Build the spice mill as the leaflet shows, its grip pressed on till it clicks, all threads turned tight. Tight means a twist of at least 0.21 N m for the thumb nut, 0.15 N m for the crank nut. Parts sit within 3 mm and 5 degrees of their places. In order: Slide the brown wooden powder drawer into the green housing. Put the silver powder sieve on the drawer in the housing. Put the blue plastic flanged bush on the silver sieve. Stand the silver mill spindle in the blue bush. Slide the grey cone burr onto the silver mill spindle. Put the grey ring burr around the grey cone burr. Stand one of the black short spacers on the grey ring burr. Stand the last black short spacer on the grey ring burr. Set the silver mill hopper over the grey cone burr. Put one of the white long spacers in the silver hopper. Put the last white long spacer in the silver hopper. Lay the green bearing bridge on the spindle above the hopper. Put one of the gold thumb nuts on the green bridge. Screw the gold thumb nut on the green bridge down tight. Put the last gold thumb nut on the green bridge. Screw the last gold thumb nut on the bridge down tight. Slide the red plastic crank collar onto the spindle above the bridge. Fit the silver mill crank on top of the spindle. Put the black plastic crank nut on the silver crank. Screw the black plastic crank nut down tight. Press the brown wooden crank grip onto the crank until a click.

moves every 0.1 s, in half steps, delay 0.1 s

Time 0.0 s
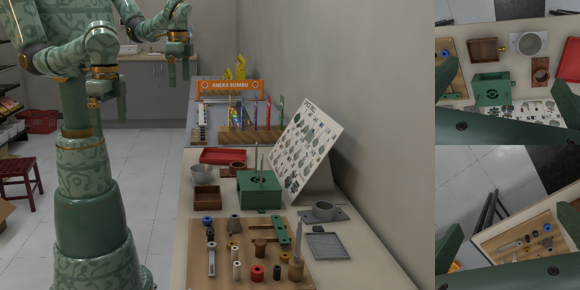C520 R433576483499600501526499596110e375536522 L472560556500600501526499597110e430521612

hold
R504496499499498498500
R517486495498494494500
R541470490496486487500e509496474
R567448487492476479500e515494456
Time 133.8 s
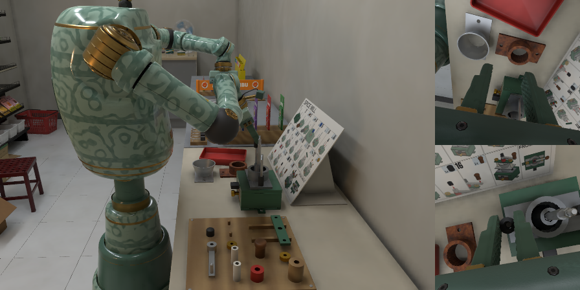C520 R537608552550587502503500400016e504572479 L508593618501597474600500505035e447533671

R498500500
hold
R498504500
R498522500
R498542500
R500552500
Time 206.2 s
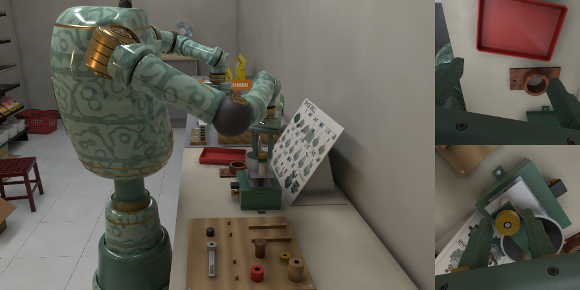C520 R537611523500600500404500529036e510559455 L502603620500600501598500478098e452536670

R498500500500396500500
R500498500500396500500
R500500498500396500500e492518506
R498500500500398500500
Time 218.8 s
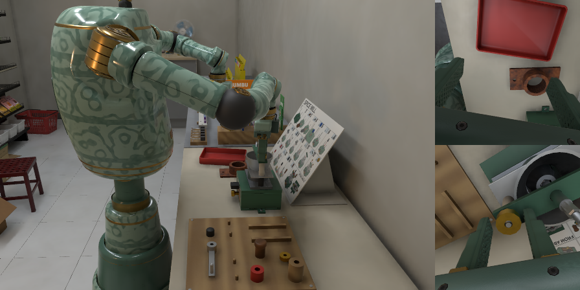C520 R537612522500600500522500598038e512554454 L502603620500600501598500478098e452536670

R498466494500474500500
R498472490500454500500
R501486488500438500500
R501494486500432500500
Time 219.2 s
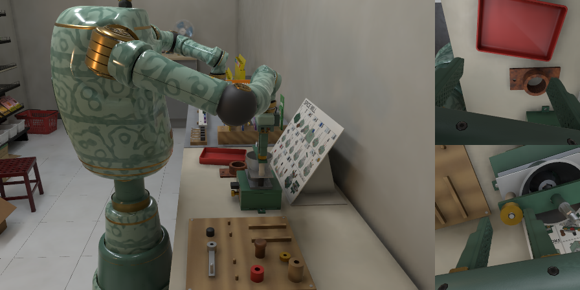C520 R537606521500600500490500599038e512552452 L502603620500600501598500478098e452536670

R499498486500430500500
R499498486500430500500e490518492
R499498486500430500500
R499498486500430500500
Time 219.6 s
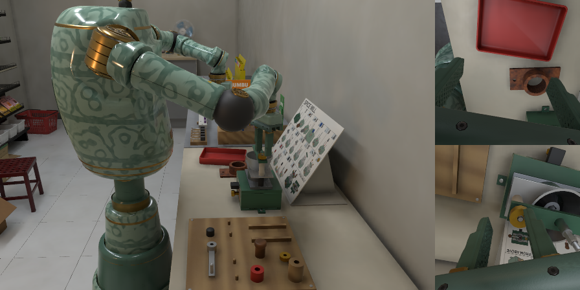C520 R537606518500600501441500581038e510555450 L502603620500600501598500478098e452536670

R499498486500430500500
R501498486500430500500
R501498486500430500500
R499500486498428500500e490516494
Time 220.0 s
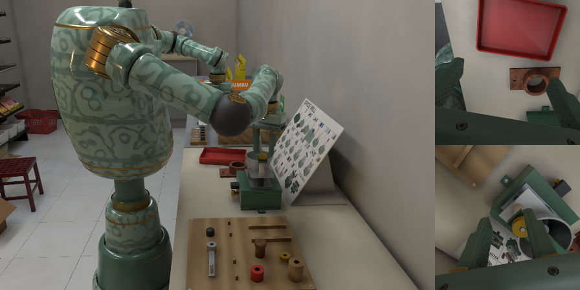C520 R537605515500600501411500545038e509557448 L502603620500600501598500478098e452536670

R499500484498428500500e488518493
R501504474500430500500e485518485
R504514460500434500500
R507532436500446500500
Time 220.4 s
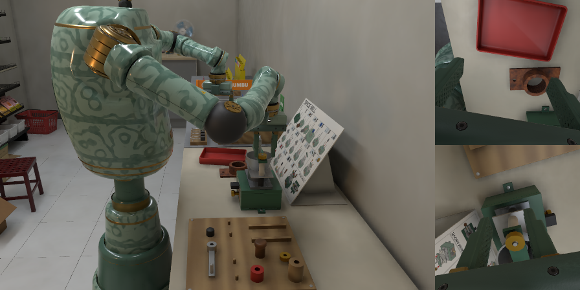C520 R537606510500600500400500494038e506560446 L502603620500600501598500478098e452536670

R510546414500462500500
R512556402500482500500
R514558401
R514560401
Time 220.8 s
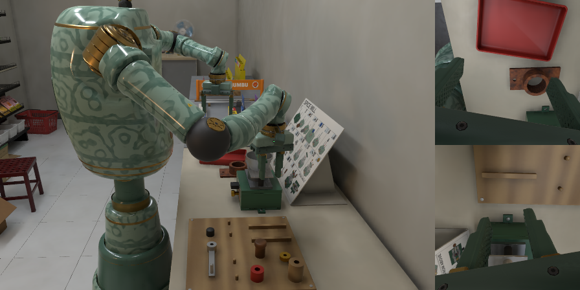C520 R540619489499600501404499471038e494567433 L502603620500600501598500478098e452536670

R514560401
R514560401
R514558403e459514472
R514558405
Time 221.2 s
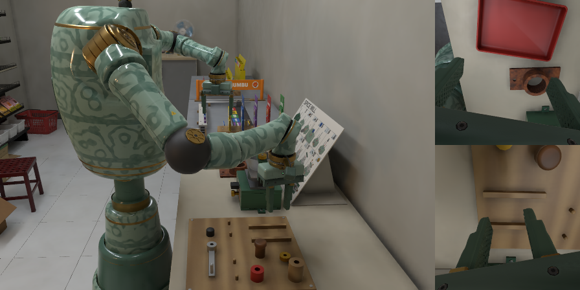C520 R544632467499600501404499471038e485569425 L502603620500600501598500478098e452536670

R512554408
R511544424
R508532444
R503518470
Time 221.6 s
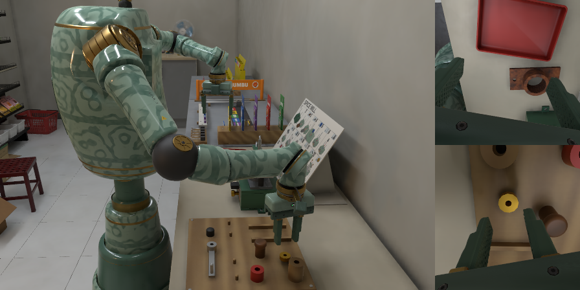C520 R546642451499600500404499471038e481571423 L502603620500600501598500478098e452536670

R500504490
hold
R500498502
hold
hold
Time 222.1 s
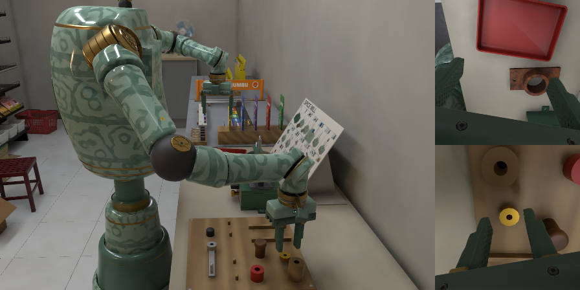C520 R546643449500600500404500471038e481571422 L502603620500600501598500478098e452536670

hold
R500498504
hold
hold
hold
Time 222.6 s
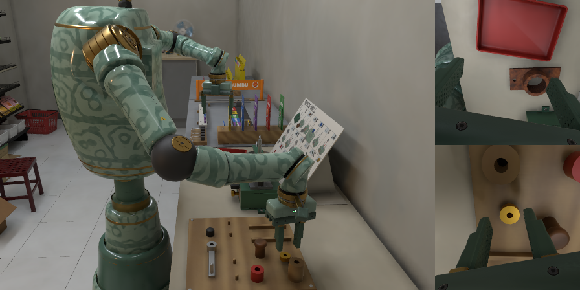C520 R546643449500600500404500471038e481571422 L502603620500600501598500478098e452536670

R496518506500472500500
R491538512500450498500
R494546510500462498500
R498540506500482500500
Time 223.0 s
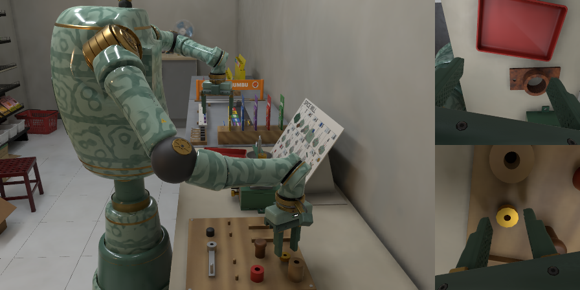C520 R545648451500600500413500450038e480572424 L502603620500600501598500478098e452536670

R498524502
hold
R500500500
hold
R500498500500500500462
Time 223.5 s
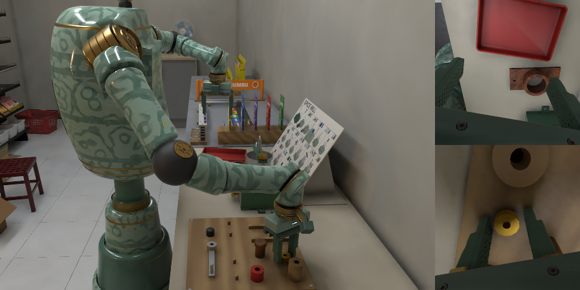C520 R545653451500600500416500446038e481575426 L502603620500600501598500478098e452536670

hold
hold
hold
R500496500
R500474502
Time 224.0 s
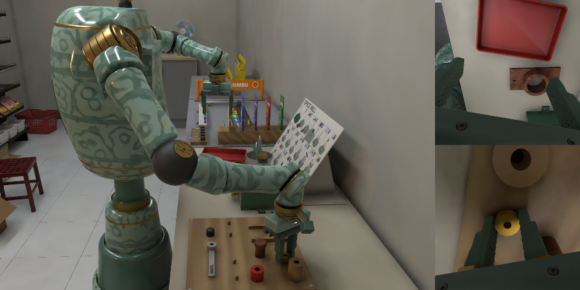C520 R545653451500600500416500446027e481575426 L502603620500600501598500478098e452536670

R500450508500496500500
R501444532500474500500
R503448562500450500500
R504454582500438500500
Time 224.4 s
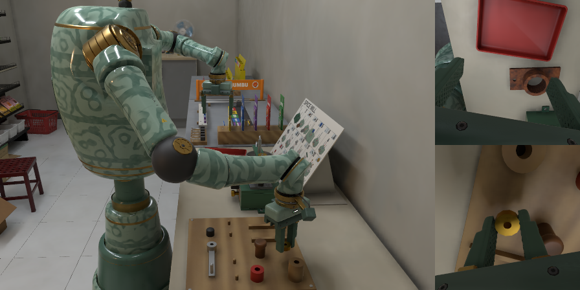C520 R545644454500600500420500440027e481572424 L502603620500600501598500478098e452536670

R506456588500434500500
R506460588500432500500
R506460588500432500500
R506460588500432502500
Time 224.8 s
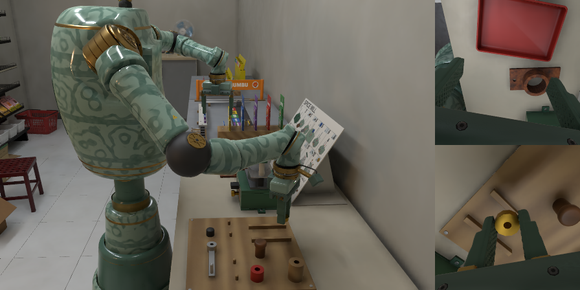C520 R547634475501600500464500407027e490571432 L502603620500600501598500478098e452536670

R506460586500432502500
R506458588502432500500
R504458588502434500500
R504458588500434500500
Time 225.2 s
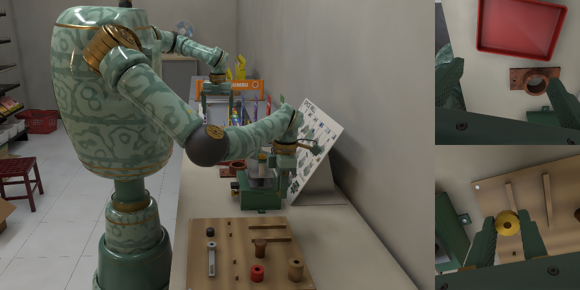C520 R548626492500600500509500400027e497570440 L502603620500600501598500478098e452536670

R504460588500434500500
R506460588502434500500
R506460588502432500500
R506458588500432500500
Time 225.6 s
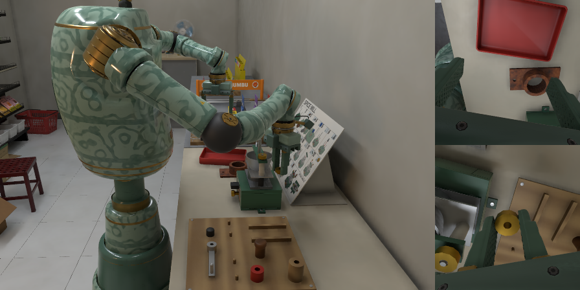C520 R549617512499600500556501417027e505567454 L502603620500600501598500478098e452536670

R504458588500434500500
R494460592500436498500e515484581
R482464595502440498500e509488580
R460476592502456500500
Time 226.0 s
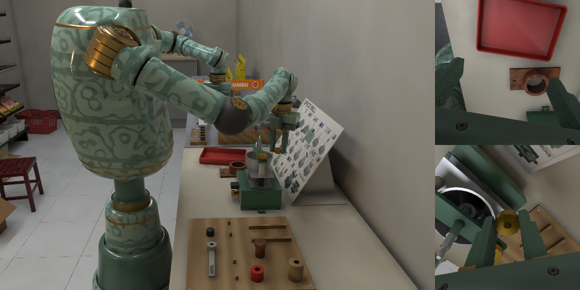C520 R550608532499600500589501455027e510563471 L502603620500600501598500478098e452536670

R440488582500474500500
R439496559500488500500
R450500540
R473502519
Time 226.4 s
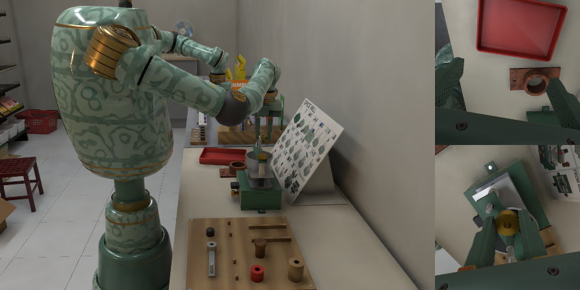C520 R538605550500600500597500478027e510562484 L502603620500600501598500478098e452536670

R492502504500500500500
hold
hold
hold
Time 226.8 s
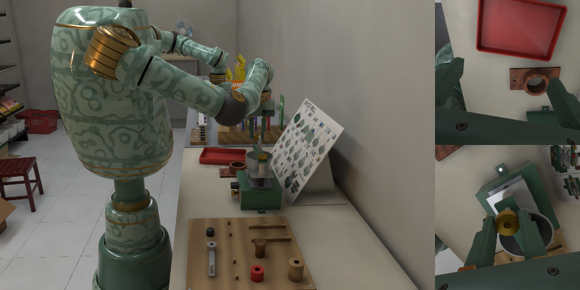C520 R536606552499600500597500478027e510562485 L502603620500600501598500478098e452536670

R500498500
R500502500
R500510500
R498514500
R498514500
R500508500
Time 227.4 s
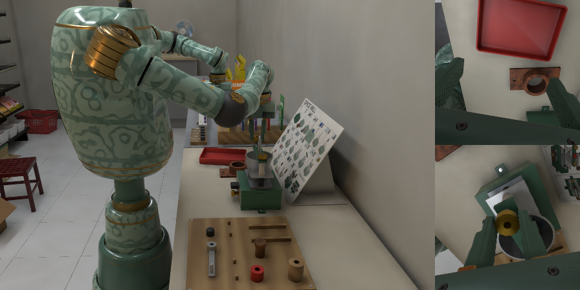C520 R536608552499600500597501478027e509564485 L502603620500600501598500478098e452536670

R500502500
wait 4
R498500498
hold
hold
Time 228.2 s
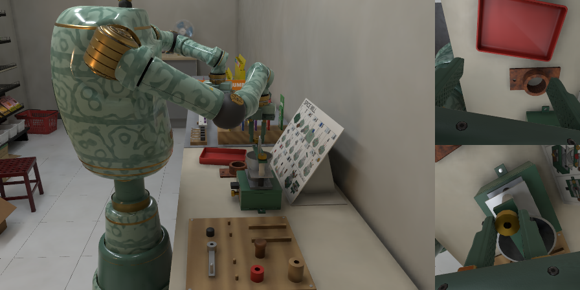C520 R536609552500600500597500478027e509564485 L502603620500600501598500478098e452536670

R500498498
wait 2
R498502500
R498508500
R500510500
